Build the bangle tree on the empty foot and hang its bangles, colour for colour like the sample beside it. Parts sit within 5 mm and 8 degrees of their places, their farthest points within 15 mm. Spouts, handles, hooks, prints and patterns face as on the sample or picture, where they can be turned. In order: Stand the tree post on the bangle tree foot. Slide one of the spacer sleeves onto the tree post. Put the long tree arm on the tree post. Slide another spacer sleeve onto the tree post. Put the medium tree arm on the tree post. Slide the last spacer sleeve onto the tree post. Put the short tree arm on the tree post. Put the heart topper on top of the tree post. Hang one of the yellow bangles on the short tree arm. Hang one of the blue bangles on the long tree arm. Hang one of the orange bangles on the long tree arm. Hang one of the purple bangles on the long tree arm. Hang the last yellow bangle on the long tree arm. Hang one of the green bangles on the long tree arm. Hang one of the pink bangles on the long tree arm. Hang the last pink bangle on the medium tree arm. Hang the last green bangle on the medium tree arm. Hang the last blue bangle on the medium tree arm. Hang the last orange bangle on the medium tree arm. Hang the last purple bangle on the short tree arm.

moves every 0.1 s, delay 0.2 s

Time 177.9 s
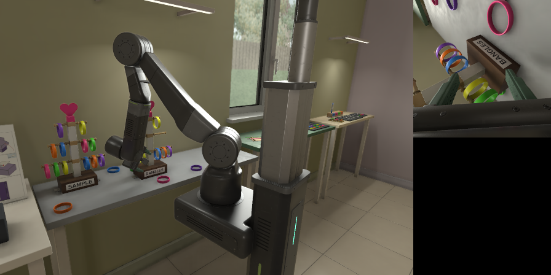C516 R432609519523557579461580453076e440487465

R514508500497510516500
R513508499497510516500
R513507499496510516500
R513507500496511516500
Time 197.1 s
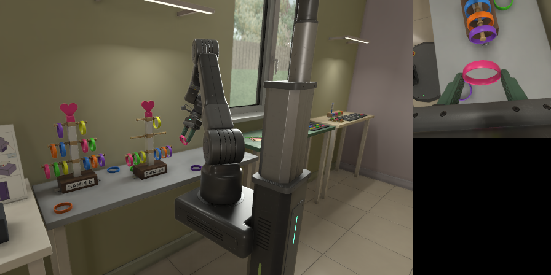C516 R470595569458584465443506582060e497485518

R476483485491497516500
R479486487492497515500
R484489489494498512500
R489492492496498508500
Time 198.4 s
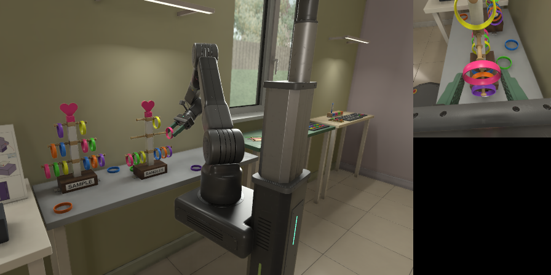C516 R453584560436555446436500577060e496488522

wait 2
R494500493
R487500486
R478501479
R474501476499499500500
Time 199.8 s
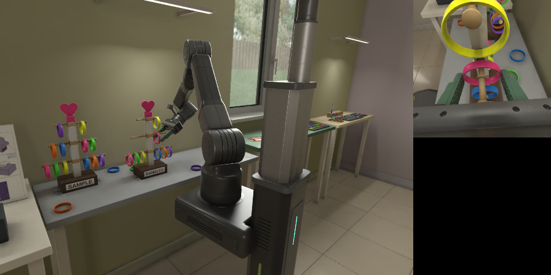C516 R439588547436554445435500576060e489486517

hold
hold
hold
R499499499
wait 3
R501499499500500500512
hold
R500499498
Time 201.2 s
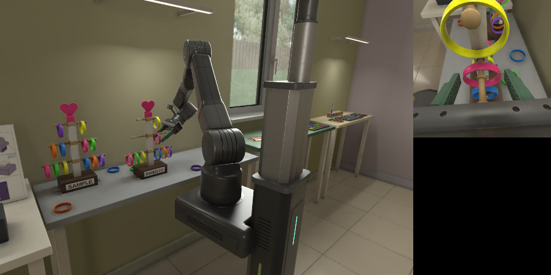C516 R439588547436554445435501576072e489486517

R509495507501500499500
R514499516502502496500
R516510526503504490500
R511517531504507486500
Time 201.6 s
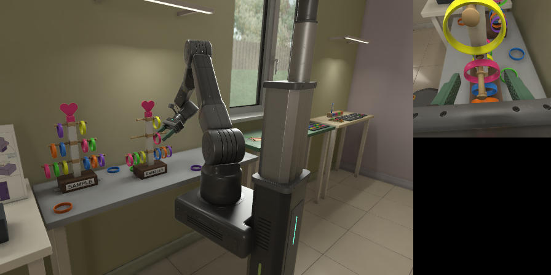C516 R441587549437555446435501576072e489486517

R502518533505508484500
R492513529506508484500
R483508524506508483500
R476504517506508483500
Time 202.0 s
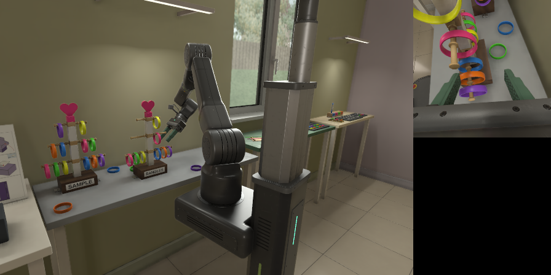C516 R444594563445570455444508582072e489488520

R472501510505509484500
R471498503505509484500
R470496498505509484500
R469496494506509484500
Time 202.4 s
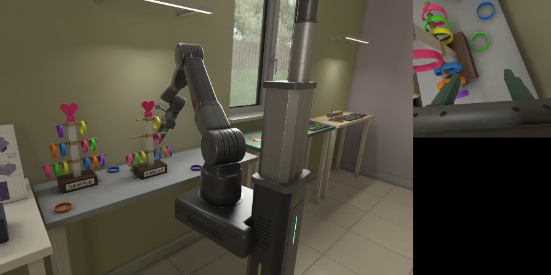C516 R434596570459585467457514589072e480489517

R470496491506509484500
R472496487506509485500
R474497484506509485500
R476501481505510485500
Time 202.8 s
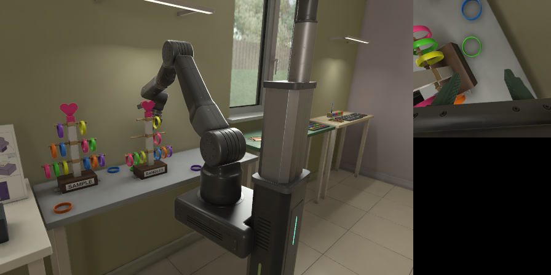C516 R421594567477595479473514595072e470488509

R478505480505510485500
R481512480505510485500
R485519480505510485500
R490529482505511485500
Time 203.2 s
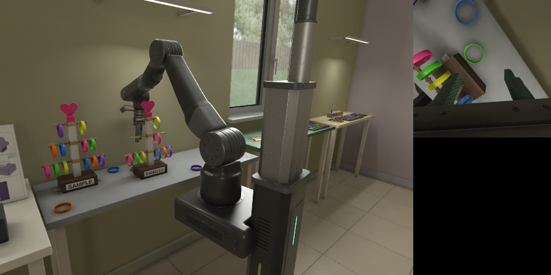C516 R411595560496599489490511599072e460488501

R496537484504512486500
R500540487503511487500
R503537490502510489500
R504529493502508492500
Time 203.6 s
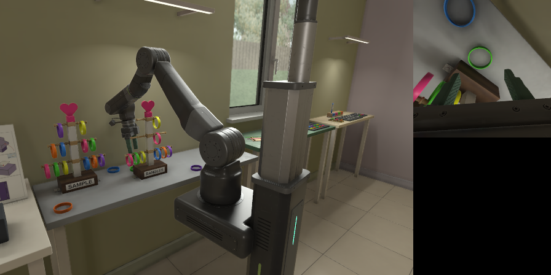C516 R407609552516598494508504600072e448495498

R504520495501505495500
R503511497501503497500
hold
R501500499500500500500
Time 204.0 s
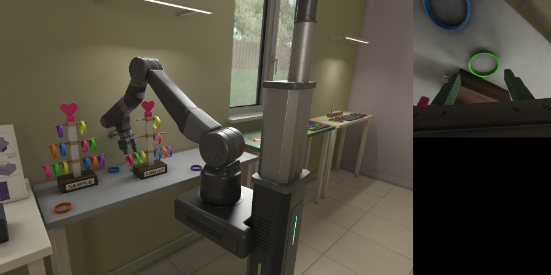C516 R409620550527596495518500598072e441504499

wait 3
R501499500
R501499501
hold
hold
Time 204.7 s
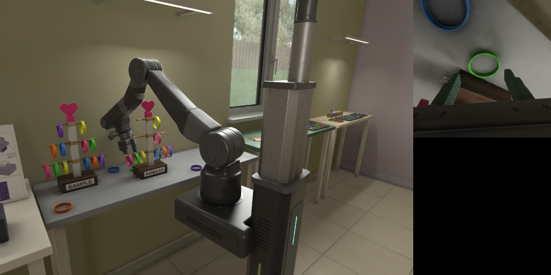C516 R409621550527596495518500598072e440505499

hold
R503506500
R504513500
R505518501
R504518500
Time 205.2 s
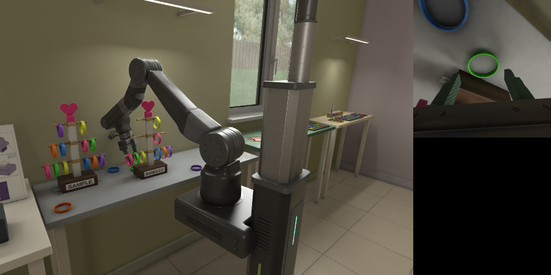C516 R409622550527596495518500598072e440506500

R503515500
R502510499
hold
hold
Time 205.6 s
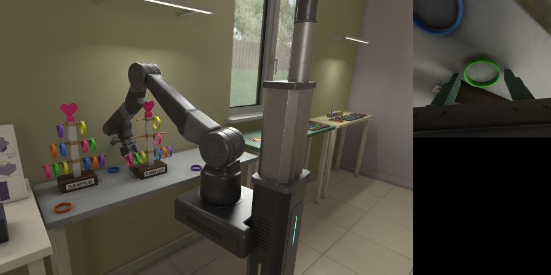C516 R411629550527596495518500598072e438510502

R501499500
hold
R501499500500501500495
hold
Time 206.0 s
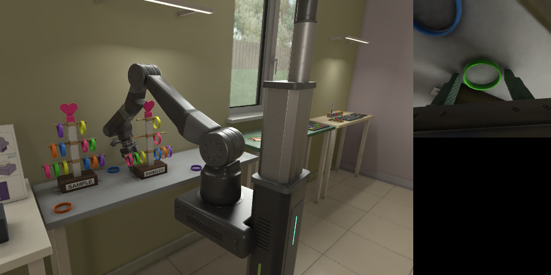C516 R411630550527596495518500598072e438510502

hold
R500500499500500500495
hold
R500499499500499500495
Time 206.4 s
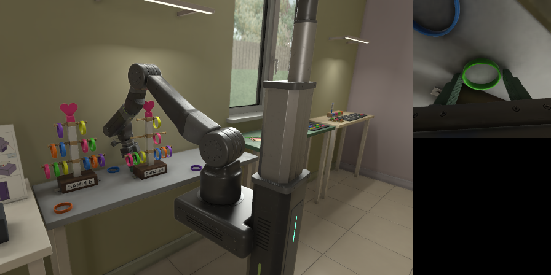C516 R411630550527596494519500598062e438510502

R501499500
hold
R501498500
R500491499500500501495
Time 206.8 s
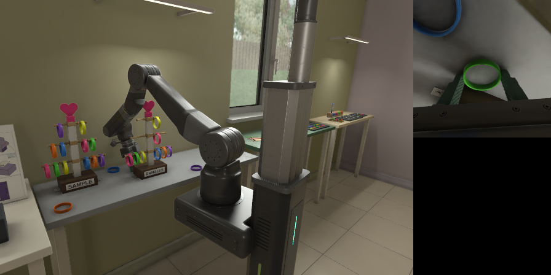C516 R411630550527596495518500598060e438510502

R500481500
R497466502500497505500
R493454505499494508500
R492449508498491512500
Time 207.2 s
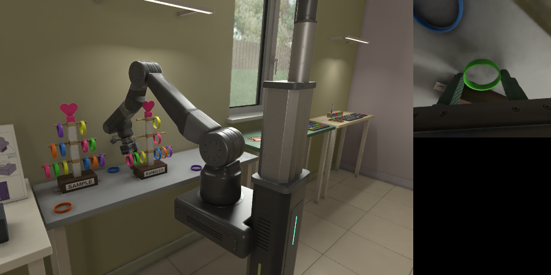C516 R410625551526596495518501598060e439508501

R494452510497489514500
R499457513496489515500
R503464514496490516500
R509473516495491517500
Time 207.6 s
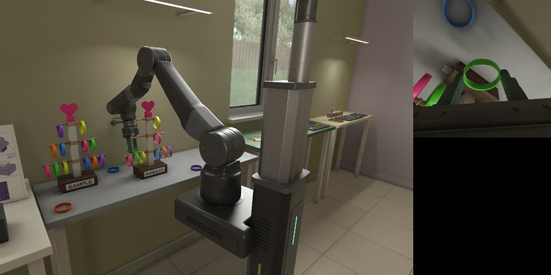C516 R407605554509599494503506600060e449495498

R514480517495492517500
R518487517495492516500
R520491515495492516500
R522494513495492517500
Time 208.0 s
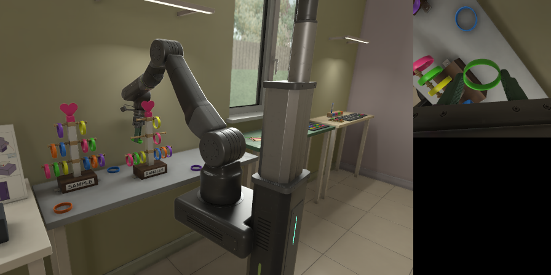C516 R411594562486598486488512599060e460488502

R523495511495492517500
R525496509495493517500
R526496507495493517500
R527496505495493517500
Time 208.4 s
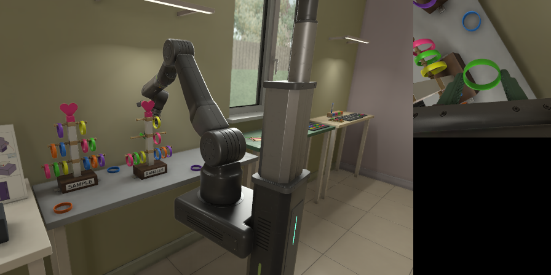C516 R421592567465590476473515595060e471486509

R527496504496492517500
R527496502496492517500
R527496501496493517500
R527495500496493517500
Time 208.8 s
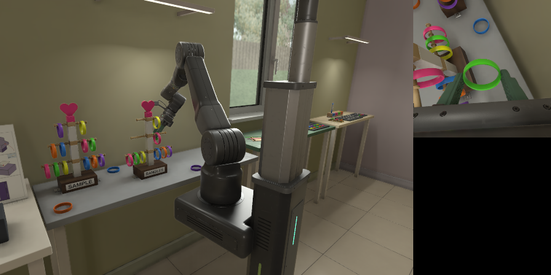C516 R432591570447577465460513591060e481488517

R527495498496493518500
R526494495495493518500
R524493491495493517500
R521492486496493517500
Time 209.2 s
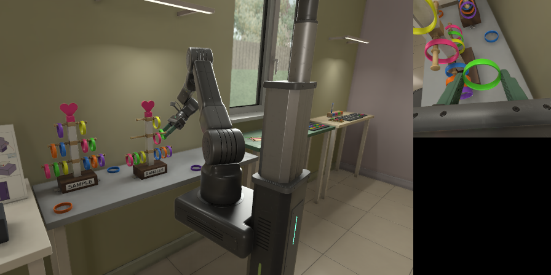C516 R443589570433559455448506585060e491492524

R517492481496493517500
R512492480496494515500
R507493480497495512500
R503495484498496509500
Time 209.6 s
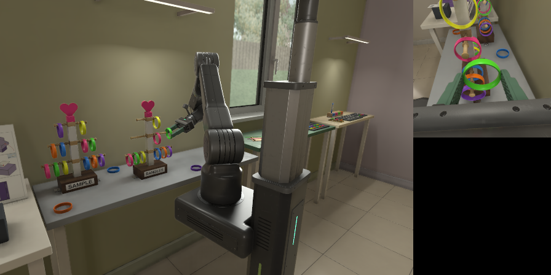C516 R452586564426538444439498579060e498496530

R501497488499497506500
R501498494
hold
hold
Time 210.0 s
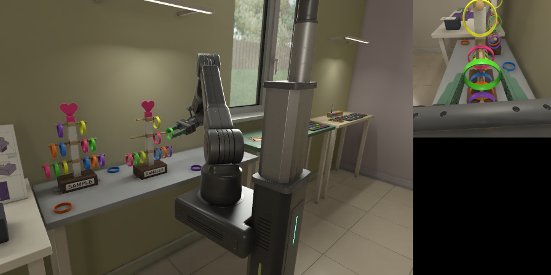C516 R453584559425527440436493576060e500498531

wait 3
R499500498
hold
hold
R500499498
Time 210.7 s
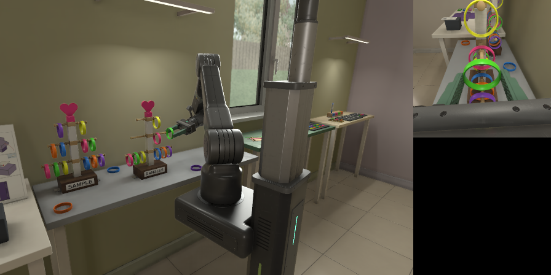C516 R453584559425528440436493576060e500497531

hold
R499499498
R493500493
R487500488499500500500
R482501484
R482503484
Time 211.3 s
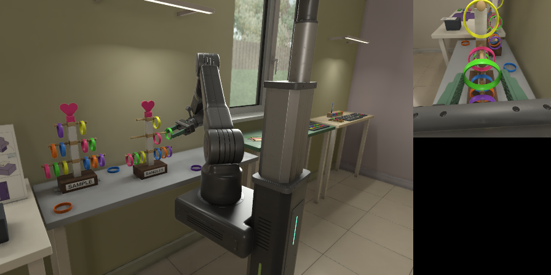C516 R451584557425527440436493576060e499497530

R487506488
R494507494
R499505498
hold
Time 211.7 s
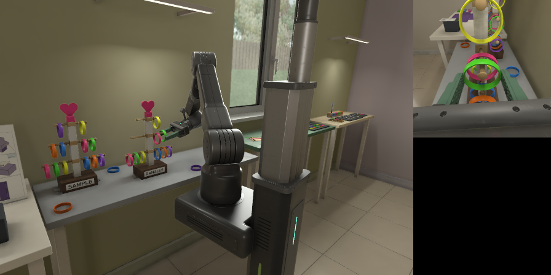C516 R445587552425527439436493576060e495496529

hold
hold
R500499498500499499516
hold
R500499499500500500500
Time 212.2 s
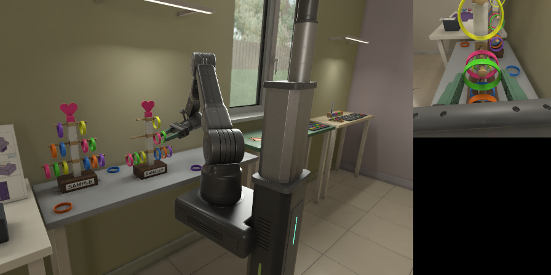C516 R445587552425527439436493576060e495497529

hold
hold
hold
R503499502
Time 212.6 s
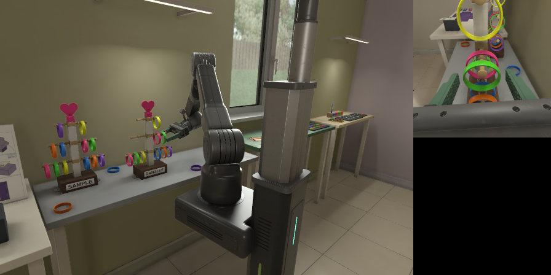C516 R445587552426527439435494576076e495497529

R508498509501500499500
R506500521503502495500
R496506535505503489500
R483511540507504485500
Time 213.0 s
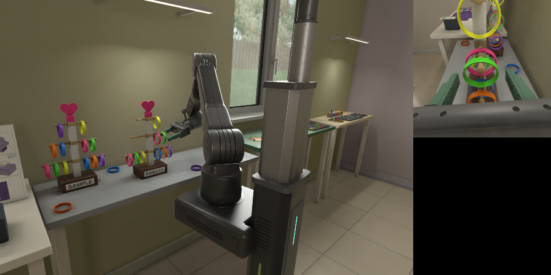C516 R447587555426529439436494576076e495497530

R473511536508506484500
R465508525509507483500
R459504511508507482500
R455500498508507482500
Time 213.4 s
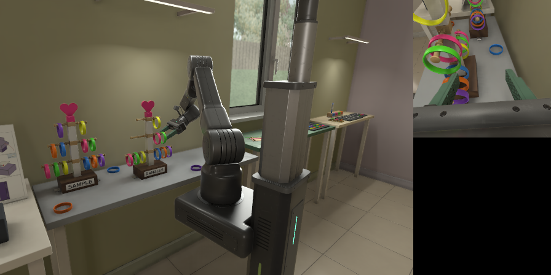C516 R439592571430550448440500580076e491500531

R454498486508507483500
R454497478508507483500
R455498474507507483500
R456500471507507483500
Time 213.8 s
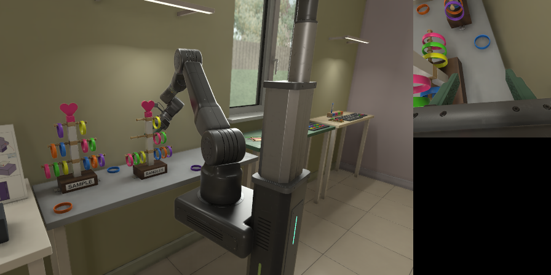C516 R420592569442572462449504586076e479494521

R457503469508508483500
R458510468508508484500
R461520469508508485500
R467532473507509487500
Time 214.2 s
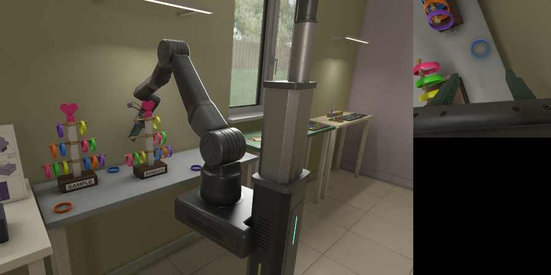C516 R401593556458588476460506591076e466487506

R473540478506509489500
R479543485505508491500
R484541490504507493500
R489532495503505495500
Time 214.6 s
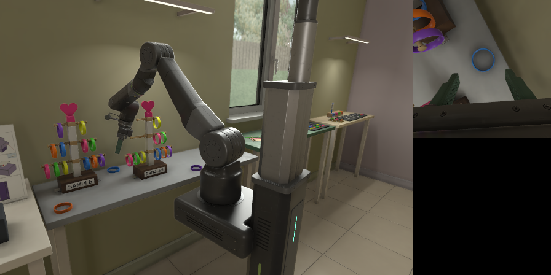C516 R388608546473596489473503596076e452491497

R493522497502503497500
R496512499501502499500
hold
R501500500501500500500
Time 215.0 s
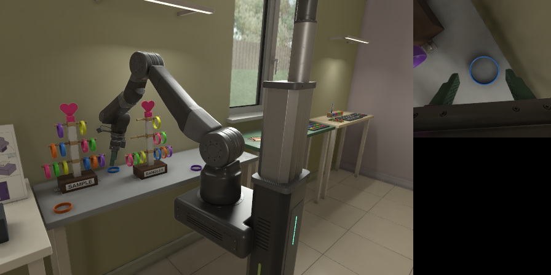C516 R383620544480598495479501598076e442500496

hold
R501499499500500500500
hold
R500500500
R500505501
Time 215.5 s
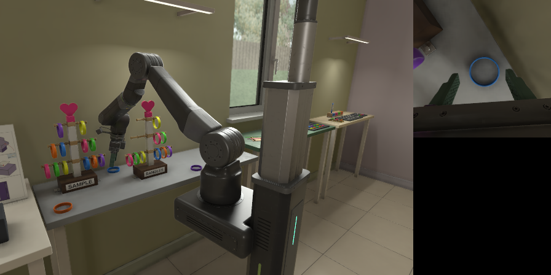C516 R383621544480598495479500598076e441500496

R500512502
R500517502
R500518501
R500514500
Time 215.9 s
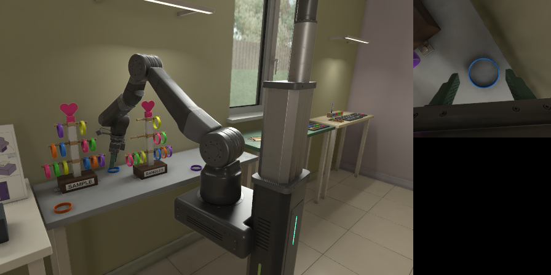C516 R383623544480598495480501598076e441502497

R500509499
R500504499
hold
hold
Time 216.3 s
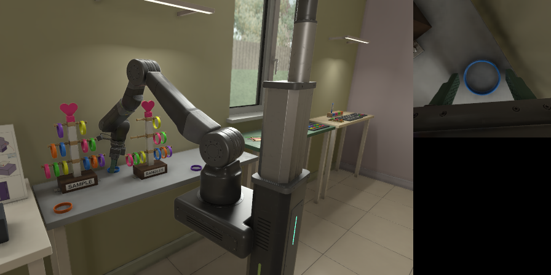C516 R382630545480598495480501598076e438506498

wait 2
R501499500
R502499500
hold
R501499500
hold
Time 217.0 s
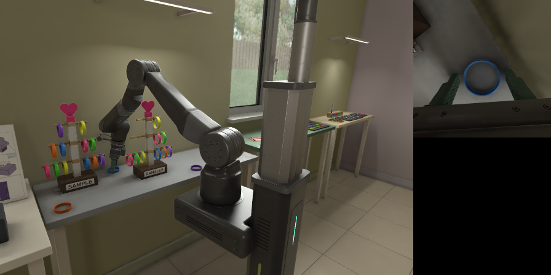C516 R382630545480598495480501598076e438507498

hold
R501499499500501500495
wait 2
R500499500
hold
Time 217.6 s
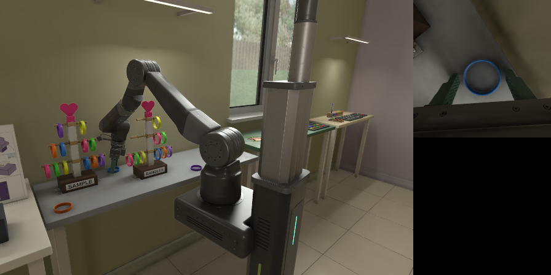C516 R382630545480598495480501598076e438506498

R501499500501500500495
hold
R501499499500500500495
hold
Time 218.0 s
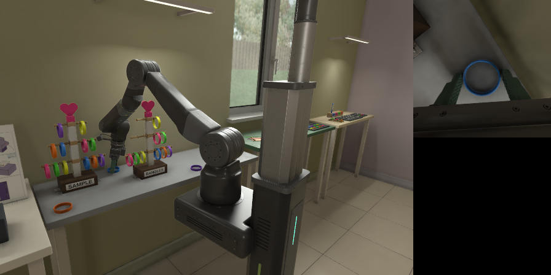C516 R382630545480598496480500598066e438506498

R501500500500500500495
hold
hold
R500495500
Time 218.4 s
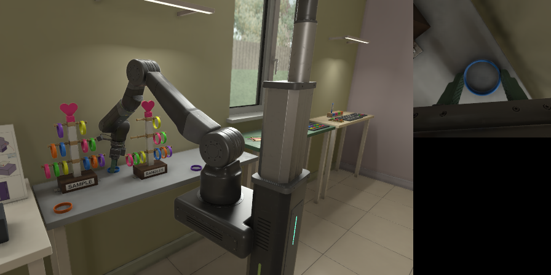C516 R382630545480598496480500598060e438506498

R501486499500500500495
R503471497503500498500
R508458493507500494500
R510451489511500490500
R512453486513500487500
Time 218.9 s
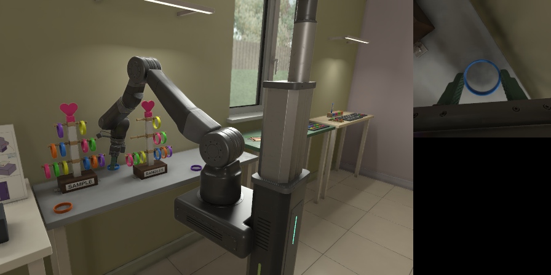C516 R383624544481598497480499598060e440502496

R513458484514501486500
R514464482515501486500
R516470480515501487500
R519475479515501487500
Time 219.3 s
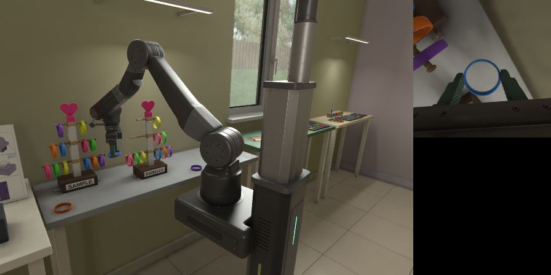C516 R387605539497599515479485597060e444489483

R519480479515501487500
R517484479515501486500
R514487480515501486500
R512489481514502486500
